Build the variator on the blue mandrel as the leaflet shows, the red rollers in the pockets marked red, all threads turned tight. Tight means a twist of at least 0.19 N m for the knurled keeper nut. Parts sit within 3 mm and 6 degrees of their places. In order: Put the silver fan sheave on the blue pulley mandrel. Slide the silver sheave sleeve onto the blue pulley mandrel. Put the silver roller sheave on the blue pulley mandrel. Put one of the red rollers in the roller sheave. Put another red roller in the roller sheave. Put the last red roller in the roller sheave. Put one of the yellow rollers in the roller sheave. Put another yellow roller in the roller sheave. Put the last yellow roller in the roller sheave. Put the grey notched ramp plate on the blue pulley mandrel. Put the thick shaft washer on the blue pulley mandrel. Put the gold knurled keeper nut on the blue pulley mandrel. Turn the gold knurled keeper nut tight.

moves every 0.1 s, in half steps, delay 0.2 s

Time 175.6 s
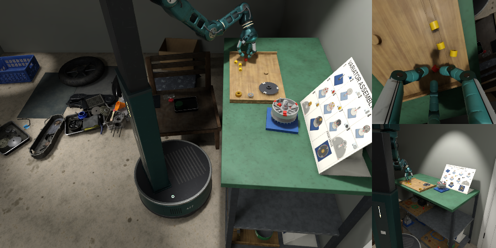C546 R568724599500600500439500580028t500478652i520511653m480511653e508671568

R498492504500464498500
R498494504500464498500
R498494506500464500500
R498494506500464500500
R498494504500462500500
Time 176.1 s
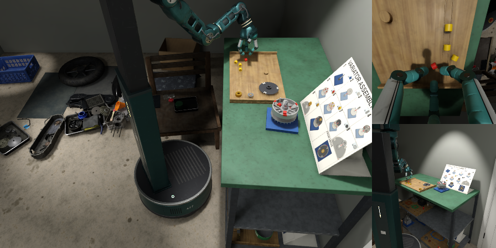C546 R568722600500600500415500553028t500478652i520511653m480511653e504675565

R498496504500464500500
R500494504502466500500
R498496502502470500500
R498498502500476500500
R500498502500484500500
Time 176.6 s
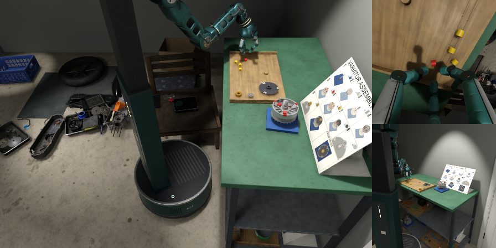C546 R567720601500600500402500521028t500478652i520511653m480511653e502678562

R500498502500490500500
hold
R500500500
hold
hold
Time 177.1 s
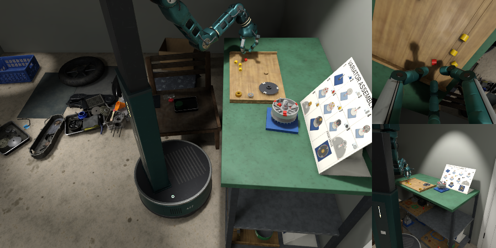C546 R567720601500600500401500510028t500478652i520511653m480511653e501678561

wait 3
R500524500500502500500
R498546500500504500500
R498548498500504500500
R500540500
R500530500
R500522500
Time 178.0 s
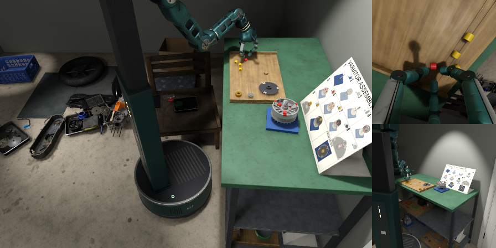C546 R567728601500600500401500512028t500478652i520511653m480511653e500679560

hold
hold
R500500500
hold
Rt500508500i494496500m493504499
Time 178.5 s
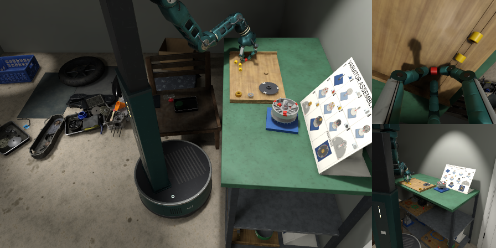C546 R567733601500600500401500513028t500478652i520511653m480511653e500679560

hold
Ri493496500m493504500
Rm494504501
Rt500503500i495497499
Rt500504499i493496498
Rt500505499i491495497
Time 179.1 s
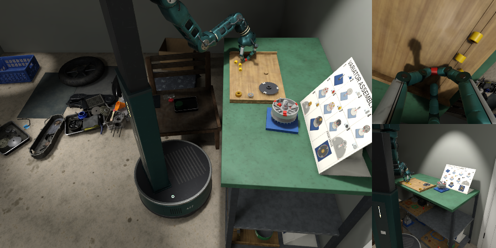C546 R567733601500600500401500513026t500484653i514508653m472516653e500679560

Rt500506498i490494496
Rt500507497i490494494
Rt500508496i491495495
hold
hold
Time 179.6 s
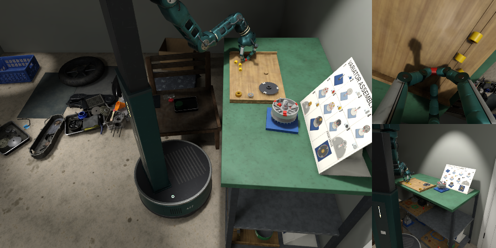C546 R567733601500600500401500513026t500485653i513507653m470517653e500679560

R503474490500504500500
R505452478500510500500
R513456455502518498500
R518468433502526498500
R521476419500532498500
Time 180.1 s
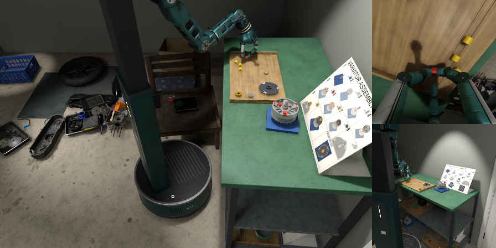C546 R568725596501600501402501520026t500486653i513508654m470517653e500680558

R523476413500536496500
R523478411500538496500
R521478413500536496500
R523478415500536496500
R523478415498536496500
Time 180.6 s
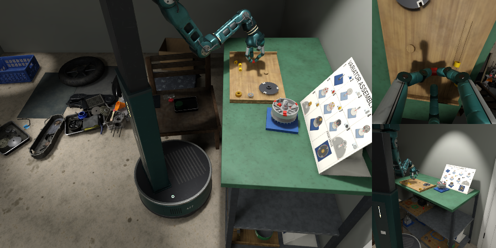C546 R574719575504600501413503549026t500486653i513508654m470517653e502681552

R523476415498536496500
R523476415500536496500
R523478415498536496500
R523478415498536496500
R523476413498536496500
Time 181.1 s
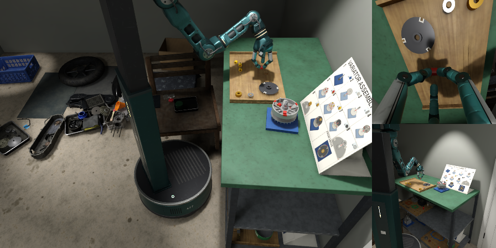C546 R581712549509600499437506578026t500486653i513508654m470517653e507681544

R523476413498538496500
R523478413498538496500
R523476411498536496500
R524476409498536496500
R524476409498536496500
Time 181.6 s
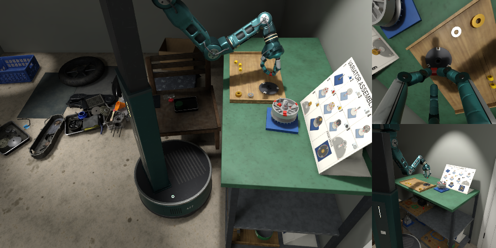C546 R588706525512599495468509594026t500486653i513508654m470517653e516676537

R526474407496536494500
R526474405496536494500
R526474403496536496500
R526474403498536496500
R523478411498532496500
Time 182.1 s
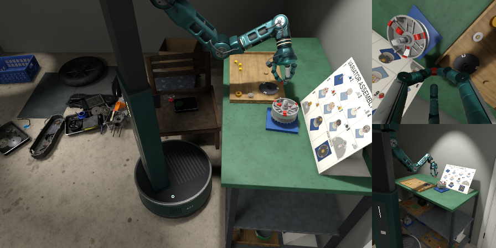C546 R595699498513598488503511599026t500486653i513508654m470517653e527667526

R521486423496526496500
R515510447496518496500
R510534469498512498500
R503554488
R500564496
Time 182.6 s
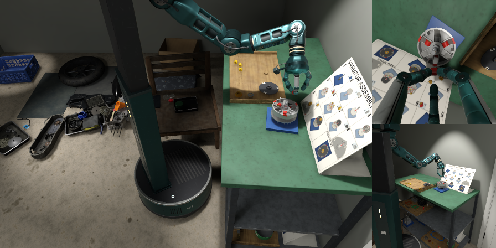C546 R601700480513598484525512596026t500486653i513508654m470517653e534658518

R500554500
R500534500
R500516502
hold
R500500500
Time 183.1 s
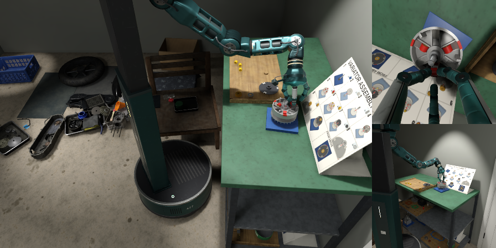C546 R601712480513598484526512596026t500486653i513508654m470517653e533659518

hold
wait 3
R500504498506502500500
R500508496510504503500
R500508496
R500508500502502500500
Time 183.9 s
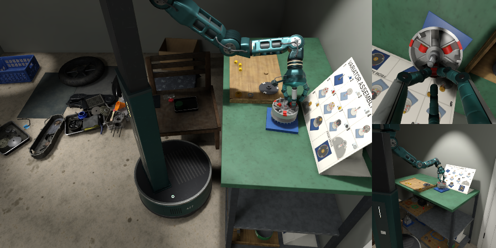C546 R601712480513598485526511596026t500486653i513508654m470517653e533659517

hold
hold
R500500504
hold
R500502502502500500500
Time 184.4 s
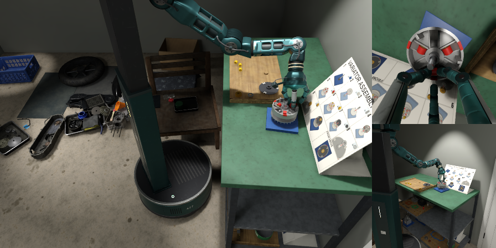C546 R601714479512599488528508596026t500486653i513508654m470517653e534657516

R500502500506500502500
R500502496512500503500
R500502492518500505500
R500502492522500505500
R502502492522500505500
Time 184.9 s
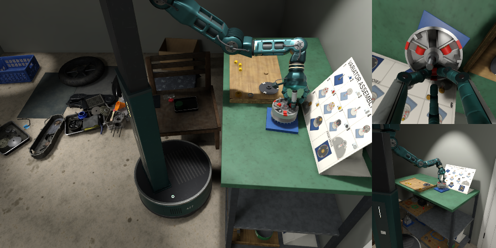C546 R601715480510599495528502596026t500486653i513508654m470517653e536653514

R500502494514500503500
hold
hold
R500498502
Rt500493500i502501500
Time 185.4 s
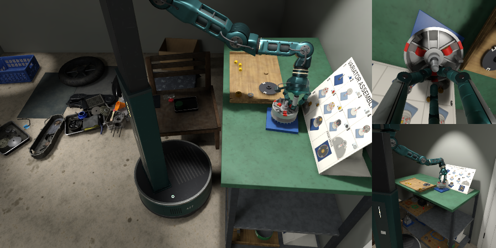C546 R601715478507599507528491596026t500486653i513508654m470517653e539647509

Rt500492499i504502500
Rt500493498i505503500
Rt500495499
R500500500t500500501i501501500
Rt500502501i499500499
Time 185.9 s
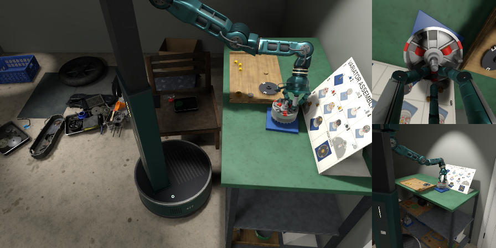C546 R601715479507599507528491596034t500478651i517510653m470517653e539648510

hold
Rt500502500
hold
hold
R500468500t500498500i503501500m506497500
R498440504500498500500m510494500
